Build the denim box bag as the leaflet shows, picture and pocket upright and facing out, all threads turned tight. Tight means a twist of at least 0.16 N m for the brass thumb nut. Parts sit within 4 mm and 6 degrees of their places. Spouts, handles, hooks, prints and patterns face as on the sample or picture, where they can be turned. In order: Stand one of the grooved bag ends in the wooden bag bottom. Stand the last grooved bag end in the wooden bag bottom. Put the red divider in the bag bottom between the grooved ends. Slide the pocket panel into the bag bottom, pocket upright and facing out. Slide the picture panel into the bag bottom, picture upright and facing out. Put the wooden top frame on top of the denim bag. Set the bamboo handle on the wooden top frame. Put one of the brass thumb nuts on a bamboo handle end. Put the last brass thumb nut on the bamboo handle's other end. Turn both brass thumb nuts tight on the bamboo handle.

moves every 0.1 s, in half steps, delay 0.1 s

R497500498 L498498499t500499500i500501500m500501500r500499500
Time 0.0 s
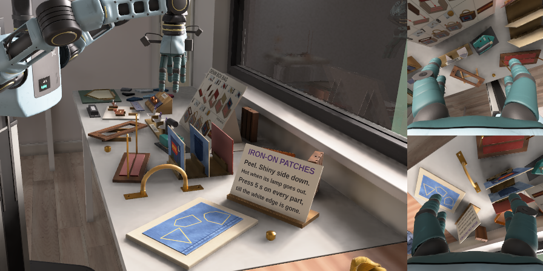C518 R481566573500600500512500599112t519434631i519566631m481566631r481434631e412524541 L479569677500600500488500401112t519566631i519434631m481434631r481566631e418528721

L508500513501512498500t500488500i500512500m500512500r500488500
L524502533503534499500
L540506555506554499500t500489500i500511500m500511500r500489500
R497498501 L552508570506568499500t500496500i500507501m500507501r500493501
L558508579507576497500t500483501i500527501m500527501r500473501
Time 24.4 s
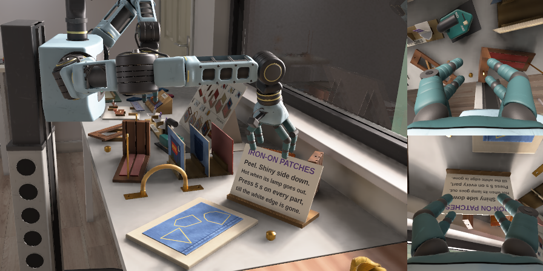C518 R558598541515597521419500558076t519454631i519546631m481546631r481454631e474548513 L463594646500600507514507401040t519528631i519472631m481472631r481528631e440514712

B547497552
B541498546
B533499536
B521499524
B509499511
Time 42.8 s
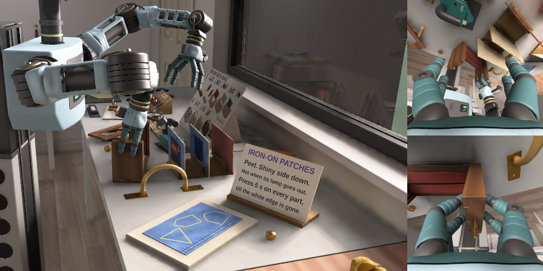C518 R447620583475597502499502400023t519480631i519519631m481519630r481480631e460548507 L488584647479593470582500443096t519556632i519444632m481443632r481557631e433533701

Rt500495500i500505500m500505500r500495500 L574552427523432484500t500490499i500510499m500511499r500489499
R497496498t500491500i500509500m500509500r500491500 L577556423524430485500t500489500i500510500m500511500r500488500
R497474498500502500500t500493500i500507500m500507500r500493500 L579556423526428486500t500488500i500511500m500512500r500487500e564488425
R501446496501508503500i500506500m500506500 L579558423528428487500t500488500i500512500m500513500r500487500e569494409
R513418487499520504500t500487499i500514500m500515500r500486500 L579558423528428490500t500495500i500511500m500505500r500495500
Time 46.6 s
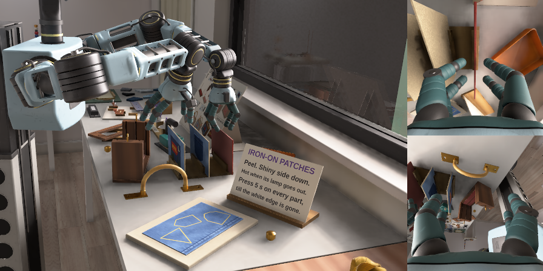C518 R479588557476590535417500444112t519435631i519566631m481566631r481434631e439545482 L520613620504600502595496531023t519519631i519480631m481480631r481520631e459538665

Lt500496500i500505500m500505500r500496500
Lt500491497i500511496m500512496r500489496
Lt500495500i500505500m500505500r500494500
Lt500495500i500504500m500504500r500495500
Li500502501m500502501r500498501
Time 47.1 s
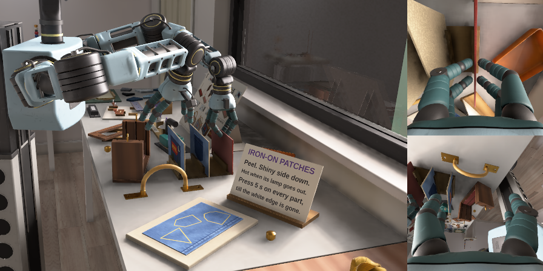C518 R478588557476590535417500444112t519434631i519566631m481566631r481434631e439545482 L520616620504600502595495531007t519512631i519488630m481488630r481511631e460540665

Lt500496501i500503501m500503501r500496501
Lt500495500i500504500m500504500r500496500
Lt500495500i500504500m500504500r500495500
L496496502t500499500i500499500m500505500r500500499
L496482502t500488494i500518491m500518491r500482491
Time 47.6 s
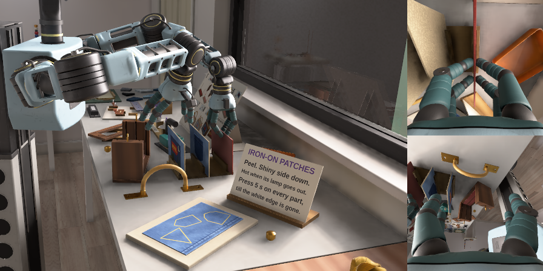C518 R479588557476590535417500444112t519434631i519566631m481566631r481434631e439545482 L520616620504600502595495531001t519508632i519490632m481491632r481508632e460540665

L496464502t500477485i500534476m500533477r500466476
L497450501t500469477i500543462m500542462r500457461
L494442501i500542463r500458462
L496442499t500471479
L496444499
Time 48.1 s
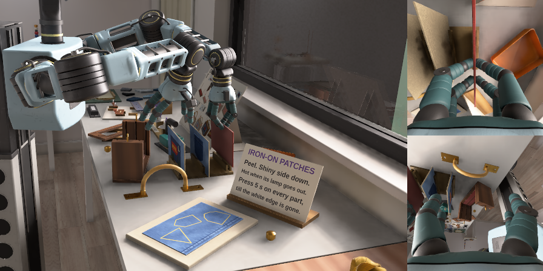C518 R479588557476590535417500444112t519434631i519566631m481566631r481434631e439545482 L520607620504600501595495531000t519505630i519493630m481493631r481506630e458536665

L497460501
hold
hold
hold
hold
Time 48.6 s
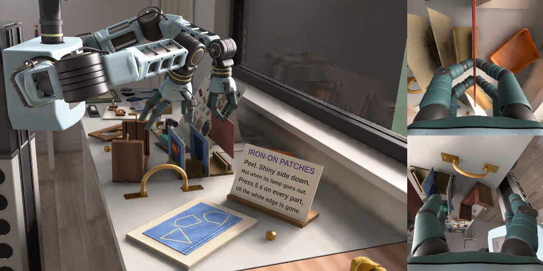C518 R479588557476590535417500444112t519434631i519566631m481566631r481434631e439545482 L520603620504600501595495531000t519505630i519493630m481493631r481506630e457534665

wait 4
L494472501499502502500
L492444502499504502500
L478412497501508503500
L458396494501512503500
L430404490501514503500e464446519
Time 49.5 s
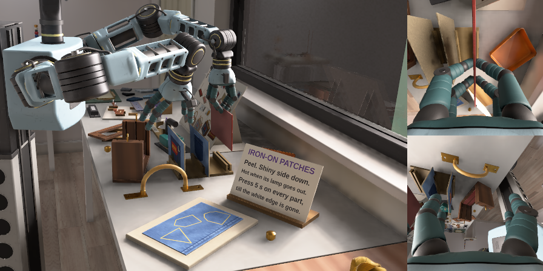C518 R479588557476590535417500444112t519434631i519566631m481566631r481434631e439545482 L518594620503600501596497529000t519505630i519493630m481493631r481506630e456532666

L405420488501516503500
L383446485501516503500
L371468485502516504500
L365484483501514506500t500472480m500541462
L363492482501514506500
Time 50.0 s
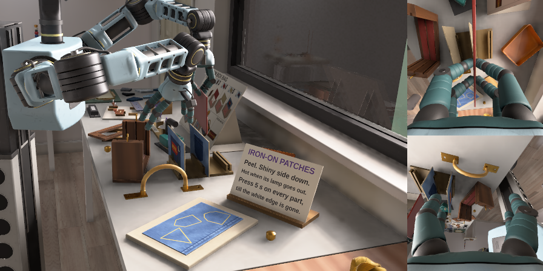C518 R478588557476590535417500444112t519434631i519566631m481566631r481434631e439545482 L496581616502600502598497518000t519505630i519493630m481493631r481506630e446520674

L362496481501514506500e458474532
Re501492503 L362496481501516506500e458474527
L361496483501516506500
L361496483501514506500
L361498483501514506500
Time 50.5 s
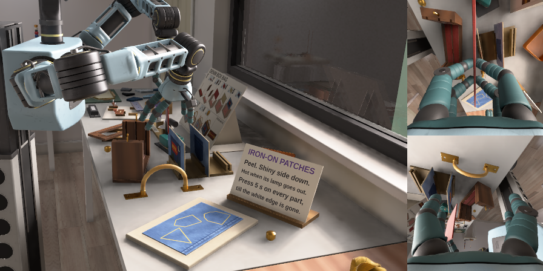C518 R478588557476590535417500444112t519434631i519566631m481566631r481434631e439545482 L472580612501600502600499508000t519505630i519493630m481493631r481506630e439516679

L366500482501514506500
L386508485499512504500
L411516490499510504500
L444518494
L471516497e498494496
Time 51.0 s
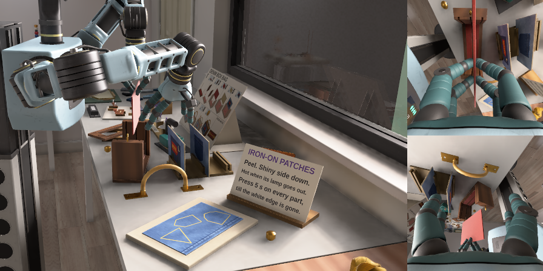C518 R478588557476590535417500444112t519434631i519566631m481566631r481434631e439544482 L449581609499600503600501500000t519505630i519493630m481493631r481506630e433512681

L488510500e499496494
hold
hold
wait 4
L497504501501500498500
L497510501
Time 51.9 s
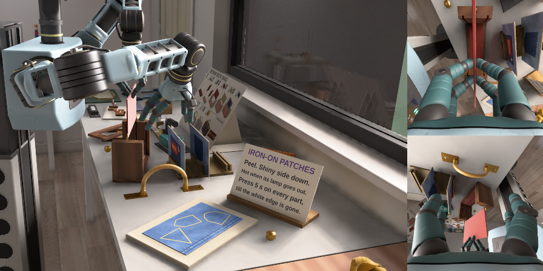C518 R479588557476590535417500444112t519434631i519566631m481566631r481434631e439544482 L447582609498600503600502499000t519505630i519493630m481493631r481506630e433512680

L497514501
L497514501
L498510499499498497500
L498508496
L497506498497500498500t500473481m500541461
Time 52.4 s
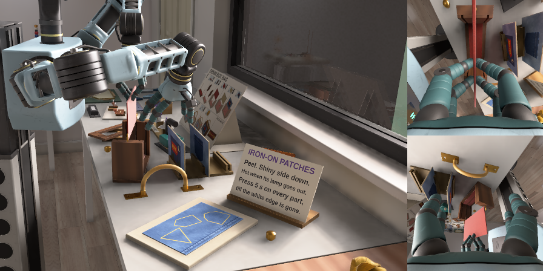C518 R479588557476590535417500444112t519434631i519566631m481566631r481434631e439544482 L447585608499600503600501500000t519505630i519493630m481493631r481506630e433511679

L496508502496500499500
L498508506494500501500
L497508508494500501500
L498506506
L498506506
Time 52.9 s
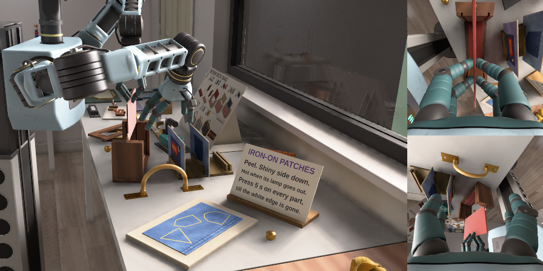C518 R479588557476590535417500444112t519434631i519566631m481566631r481434631e439544482 L447586609499600500600501500000t519505630i519493630m481493630r481506630e433512681

L498504503498500499500
L498502503
hold
hold
hold
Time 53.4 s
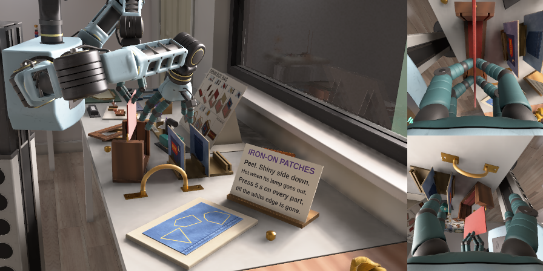C518 R479588557476590535417500444112t519434631i519566631m481566631r481434631e439544482 L447587609500600499600500500000t519505630i519493630m481493630r481506630e433513682

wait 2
L497514501
L496530502
L497550501
L497562501
L499572502
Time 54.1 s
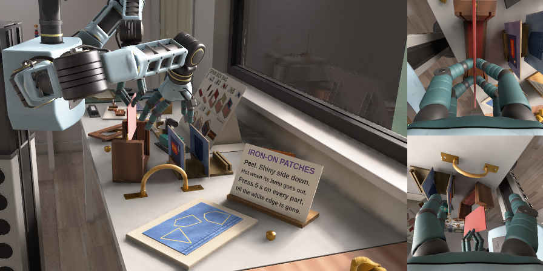C518 R478588557476590535417500444112t519434631i519566631m481566631r481434631e439544482 L447591609499600499600501500000t519505630i519493630m481493630r481506630e435514682

L497580505
L497584505
L495584504
L497568501
L497552501e519508474
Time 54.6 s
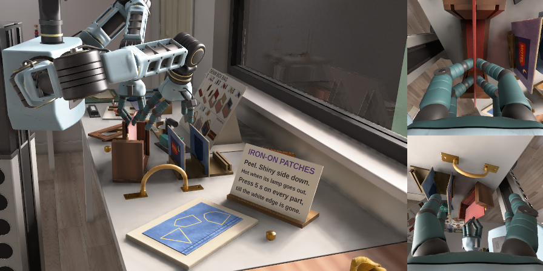C518 R479588557476590535417500444112t519434631i519566631m481566631r481434631e439544482 L447609610499600499600501500000t519505630i519493630m481493630r481506630e442517676

L497538501e513504480
L496530502e511504483
Le508504491
hold
hold
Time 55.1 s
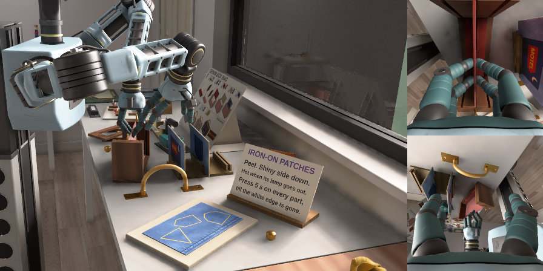C518 R479588557476590535417500444112t519434631i519566631m481566631r481434631e439544482 L447616610499600499600501500000t519505630i519493630m481493630r481506630e444518673

hold
R510508533493504496500t500506500i500493500m500494500r500506500 Lt500479488i500534475m500534473r500466474
R522518565488510492500t500512500i500487500m500488500r500512500 Lt500493496i500513493m500513493r500487493
R533528598483514486500m500488500r500512500 Lt500501500i500499500m500499500r500501500
R543534617479518484500t500510499i500488500m500489500r500511500 Lt500503500i500497500m500497500r500503500
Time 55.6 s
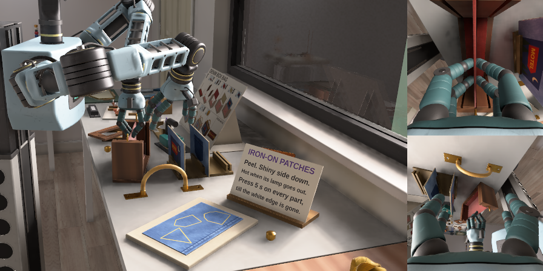C518 R482590564480593531415500447096t519444632i519556631m481557631r481443631e445542487 L447616610500600499600500500000t519507630i519492630m481492631r481507631e444518673

R545538628478518483500t500510500i500488500m500489500r500511500 Lt500505500i500495500m500495500r500505500
R546538633476520482500t500511500i500488500m500489500r500511500 L500496500t500507500i500494500m500494500r500507500
R545538635476520482500t500512500i500488500m500489500r500511500e562474643 L500470500
R545538635476520482500t500511500i500488500m500489500r500511500e552480654 L501442506497502501500t500507500i500494500m500494500r500507500
R546540633476518482500t500511500i500489500m500489500r500511500e540490665 L514424530493510500500t500516500i500484500m500484500r500516500
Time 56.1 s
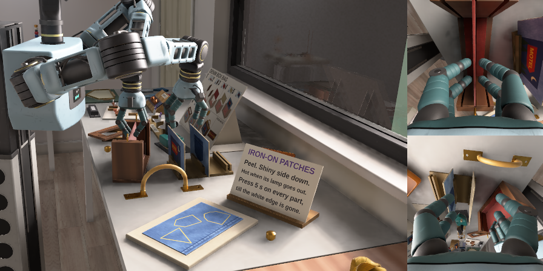C518 R492598589493598517409501458064t519460631i519540631m481542631r481458631e458537513 L447612610500600499600500500014t519515630i519485631m481485631r481515631e442517675

R545540632478518483500t500505500i500495500m500490500r500510500 L531422559487518501500t500523500i500478500m500477500r500523500
R543538624477518485500t500505500i500495500m500495500r500505500 L550434588480528501500
R537532611480516487500t500501500i500499500m500499500r500501500 L562446610476534504500t500511500i500488500
R524520576t500509498i500488498m500490498r500510498 L568456619475536505500
R511510541t500501500i500499500m500498500r500502500 L569460622475538505500
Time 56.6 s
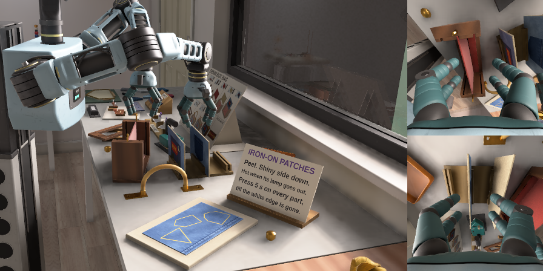C518 R500605612502600502405503468048t519468631i519532631m481533631r481467631e462540544 L457599626497599486598501482058t519537631i519463631m481463631r481537631e429529702

R503502514499502494500m500499500r500501500 L567462620474538507500
L567464620476538508500
Ri500502500 L569464624476538508500
L569466624476538511500
L566468615479536510500
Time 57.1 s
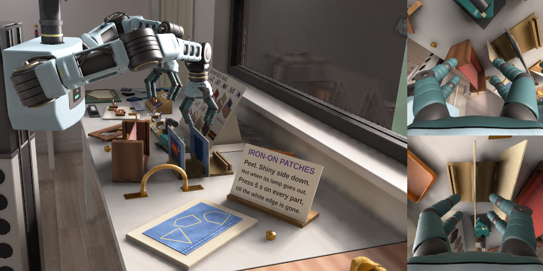C518 R501606614504600501405504469048t519468631i519532631m481532631r481469631e461540547 L469592647487595471591500460059t519538631i519462631m481462631r481538631e420542713

L555470598482532510500
L537480565488522507500
L519488534
hold
hold
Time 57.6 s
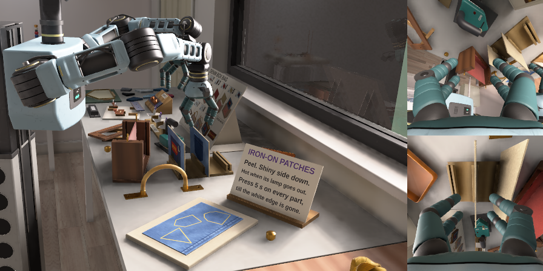C518 R501606614504600501405505469048t519468631i519532631m481532631r481468631e461540547 L478588663477590464583500445059t519538631i519462631m481462631r481538631e421545713

hold
hold
L498498499
L498498499
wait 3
R498500496
R497498493 L499498494
hold
R499498494
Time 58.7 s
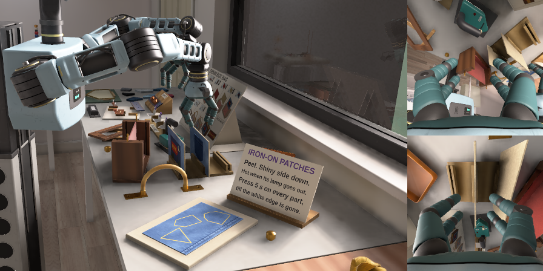C518 R501606614504600501405505469048t519468631i519532631m481532631r481468631e461540546 L478588663476591465583500444059t519538631i519462631m481462631r481538631e421544713

hold
hold
hold
R498520499t500511500i500489500m500489500r500511500 Lt500511500i500489500m500489500r500511500
R499542497t500512500i500488500m500488500r500512500 Lt500522500i500477500m500477500r500523500
R499558497t500513500i500488500m500488500r500512500 Lt500521500
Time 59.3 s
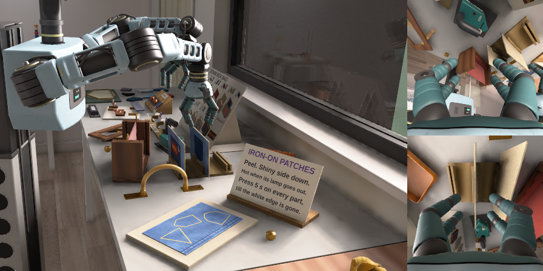C518 R501607614504600501405505469039t519473632i519528631m481528631r481472631e462541546 L478588663477591465583500445069t519543631i519458631m481458631r481542631e422544713

R499558497t500506500i500490500m500494500r500506500
R498542499t500506500i500495500m500494500r500505500
Ri500495500m500495500r500505500
Rt500509497i500490496m500488496r500512496
Rt500505500i500496500m500495500r500505500
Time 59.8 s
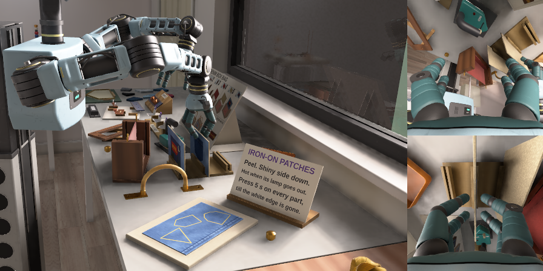C518 R501616614504600501405504469015t519485631i519516631m481516631r481483631e463545547 L479588663476591465583500445104t519560631i519440631m481440631r481560631e422544713

Rt500505500i500496500m500496500r500504500
Rt500503501i500499502m500498502r500502502
Rt500505500i500497501m500497501r500503501
Rt500505500i500496500m500496500r500504500
Rt500504500i500495500m500494500r500505500
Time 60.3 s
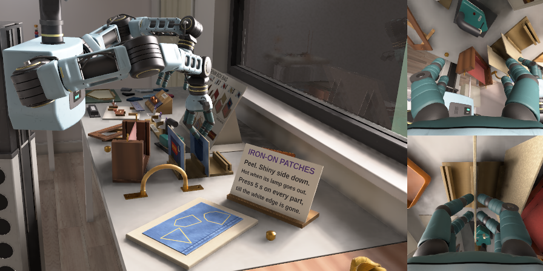C518 R501616614504600501405505469002t519492631i519511631m481510631r481490631e463545547 L479588663476591465583500445104t519560631i519440631m481440631r481560631e422544713

Rt500505497i500492496m500491496r500508496
Rt500517490i500474485m500474484r500526485
Rt500527480i500461468m500461467r500539468
Rt500530478i500458463m500458462r500541463
R498496499t500529479i500459464m500459463
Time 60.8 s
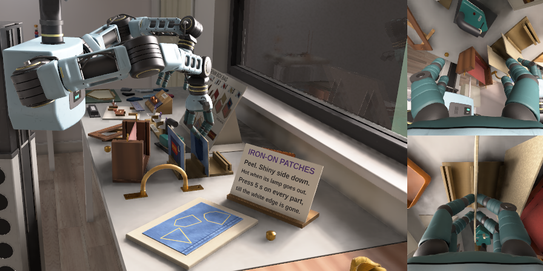C518 R501616614504600501405505469000t519495630i519508630m481507631r481494630e463545547 L479588663476591465583500445104t519560631i519440631m481440631r481560631e422544713

R497482498r500540464
R497464498
R495448497
R495442497
R495440497
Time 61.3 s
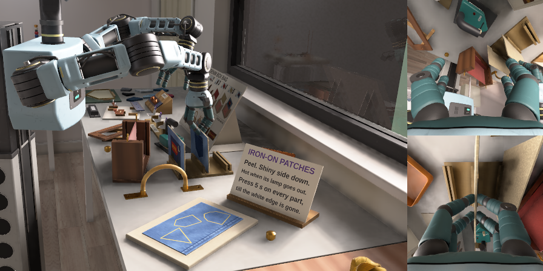C518 R501611614504600501405505469000t519495630i519508630m481507631r481494630e462542546 L479588663476591465583500444104t519560631i519440631m481440631r481560631e422544713

R497444498
R497460498
R497478498
hold
hold
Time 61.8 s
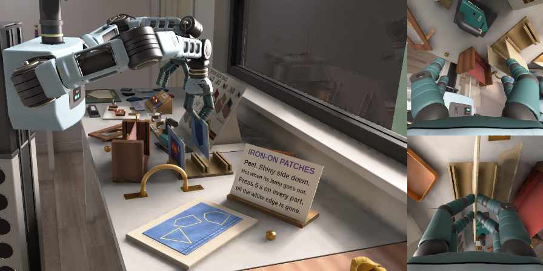C518 R501603614504600501405505469000t519495630i519508630m481507631r481494630e461539546 L479588663476591465583500445104t519560631i519440631m481440631r481560631e422544713

hold
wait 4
R499470497500478500500 Lt500506500i500494500m500494500r500506500
R498442496499454502500
R495416497501432503500
R492406497501420503500 Lt500501500
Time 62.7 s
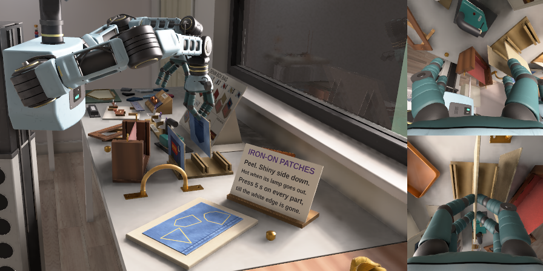C518 R501599613504600501408504460000t519495630i519508630m481507631r481494630e461538546 L479588663476591465583500445112t519565631i519436631m481436631r481564631e422544713

R485408497501414503500
R479416496501410503500
R472426496498410503500
R464434496498410503500
R456444495498410503500
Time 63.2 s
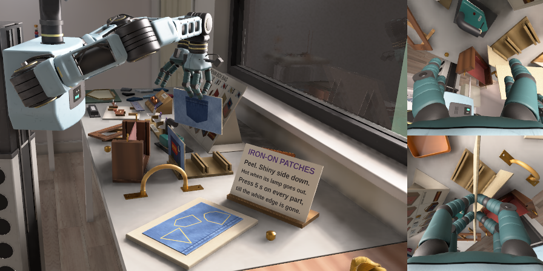C518 R498582613501600503446503416000t519495630i519508630m481507631r481494630e459534545 L479588663476591465583500445112t519566631i519434631m481434631r481566631e422544713

R448452495499408502500
R444462494497408501500e493482488
R439468494497410501500
R432476494496410502500
R428482493496410502500t500528480
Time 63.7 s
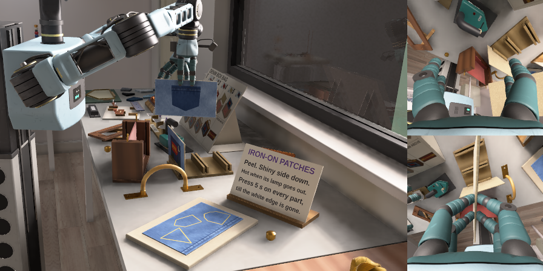C518 R487572613499600500512500401000t519495630i519508630m481507631r481494630e458530542 L479588663476591465583500444112t519566631i519434631m481434631r481566631e422544713

R425486494496410502500
R422490492497410501500
R419494492497410501500
R419496492497410501500
R419500492497410501500
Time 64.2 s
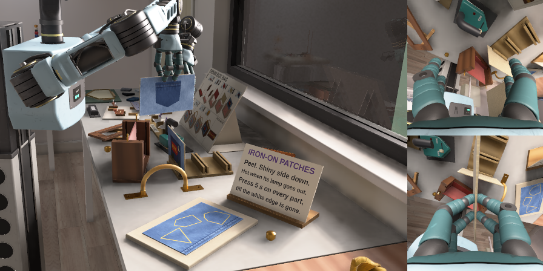C518 R472570612499600497568498426000t519495630i519508630m481507631r481494630e458529539 L479588663476591465583500445112t519566631i519434631m481434631r481566631e422544713

R421504493496410499500
R428520493497410498500e504508493
R435536493498412499500
R451556494498422499500
R466566494498434499500
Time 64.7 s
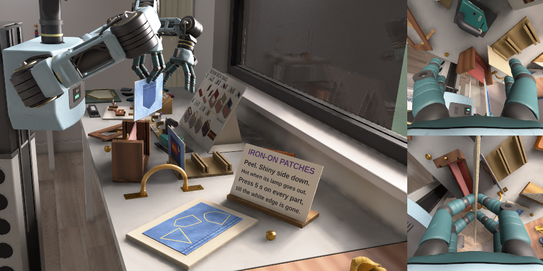C518 R458573611503600496598496480000t519495630i519508630m481507631r481494630e459532537 L478588663476591465583500445112t519566631i519434631m481434631r481566631e422544713

R481558497500458500500
R489538498499478502500
hold
R497506498
hold
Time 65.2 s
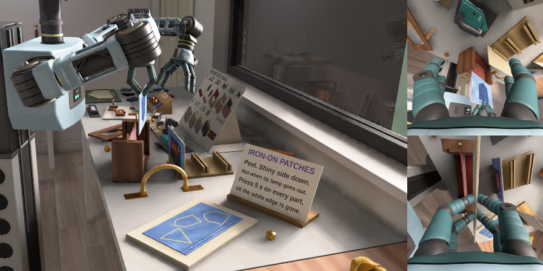C518 R455582610504600496600496504000t519495630i519508630m481507631r481494630e461536537 L479588663476591465583500445112t519566631i519434631m481434631r481566631e422544713

hold
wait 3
R498504499501500498500
R498508499502500497500
R498512499
R497514498
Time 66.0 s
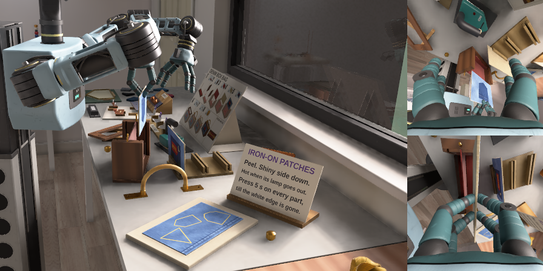C518 R455583611505600496600495504000t519495630i519508630m481507631r481494630e461536537 L479588663476591465583500445112t519566631i519434631m481434631r481566631e422544713

R496512499501500498500t500527481i500459463m500459462
R497508501
R498506499503500499500
R499506494506500499500
R498508492
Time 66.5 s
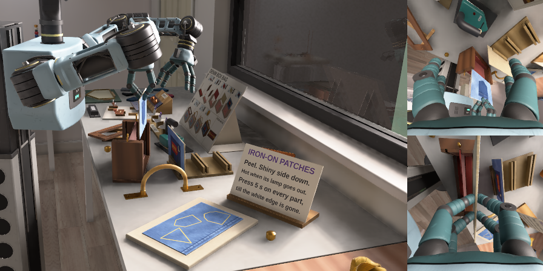C518 R455585611506600497600495504000t519495630i519508630m481506630r481494630e462537536 L479588663476591465583500445112t519566631i519434631m481434631r481566631e422544713

R497508491506500499500
R497510493
R498510496
R498508496
hold
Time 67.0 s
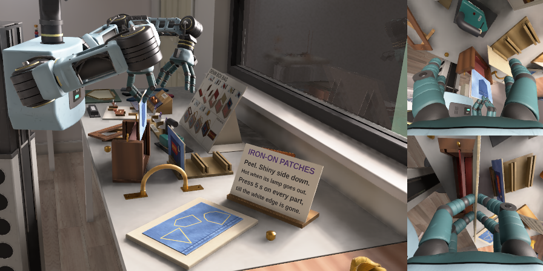C518 R455587610506600500600494503000t519495630i519508630m481506630r481494630e462538534 L479588663476591465583500445112t519566631i519434631m481434631r481566631e422544713

hold
hold
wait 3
R498516499
R498534499
R498556499501500498500
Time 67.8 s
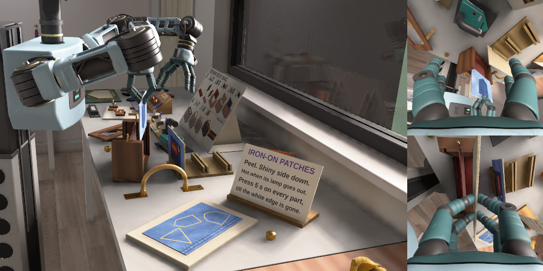C518 R455588610506600500600494503000t519495630i519508630m481506630r481494630e462538534 L479588663476591465583500445112t519566631i519434631m481434631r481566631e422544713

R498572499501500496500
R497590498500500493500
R497598498501500491500
R495592497
R497576498502500494500
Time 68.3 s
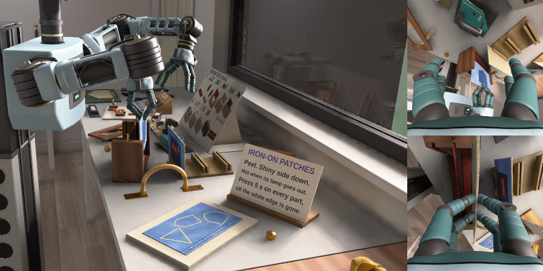C518 R455605610510600500599490503000t519495630i519508630m481506630r481494630e464545535 L479588663477591465583500445112t519566631i519434631m481434631r481566631e422544713

R497556498501500498500
R497538498501500503500
R497524498501500506500
R497516498501500510500
R499508497
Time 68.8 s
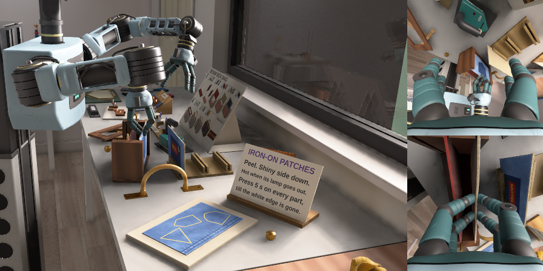C518 R455615610509600500600491503000t519495630i519508630m481506630r481494630e465549536 L479588663477591465583500445112t519566631i519434631m481434631r481566631e422544713

hold
hold
hold
Rt500521487i500466474m500466473r500533475
Rt500508496i500487493m500487493r500513493
Rt500499500i500501500m500501500r500499500
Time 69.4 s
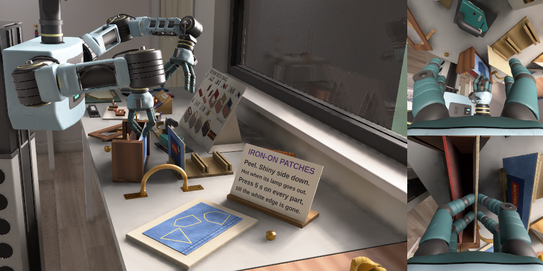C518 R455616610506600500600494503000t519494630i519508630m481507631r481493630e465550535 L478588663477591465583500445112t519566631i519434631m481434631r481566631e422544713

Rt500497500i500503500m500503500r500497500
Rt500495500i500505500m500504500r500495500
Rt500493500i500506500m500506500r500494500
Rt500494501r500494500
Ri500502500m500503500r500497500
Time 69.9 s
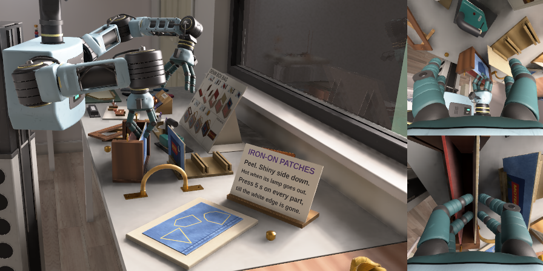C518 R455616610506600500600494503011t519487630i519515631m481513631r481487630e465550535 L479588663476591465583500445112t519566631i519434631m481434631r481566631e422544713

hold
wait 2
R497498498t500498500
R497494498
R497470498t500498501r500500501
R504448498500498500500t500492501i500506500m500507500r500493500e495474497
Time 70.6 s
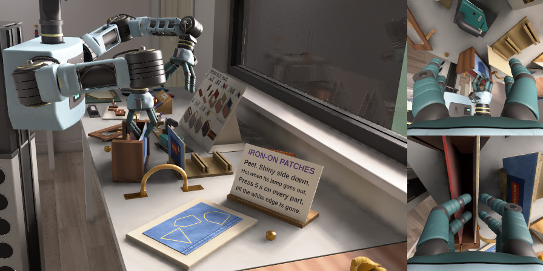C518 R455615610506600500600494503014t519485631i519515631m481514631r481486630e465550535 L479588663476591465583500445112t519566631i519434631m481434631r481566631e422544713

R532438495500490500500t500493500e494472487
R565442492500480500500t500496499r500494500
R599464488501470503500
R618482484501464503500
R615498485499464502500
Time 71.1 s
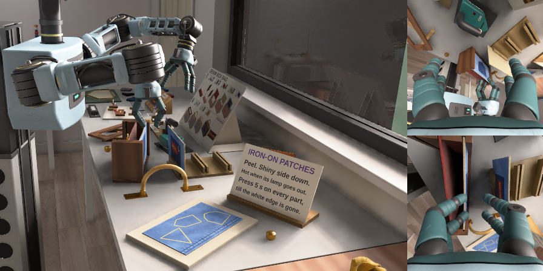C518 R463606609505600501599494512026t519479631i519521631m481521631r481479631e465546533 L478588663477591465583500445112t519566631i519434631m481434631r481566631e422544713

R601502485499468502500
R566502491
R535502494
hold
hold
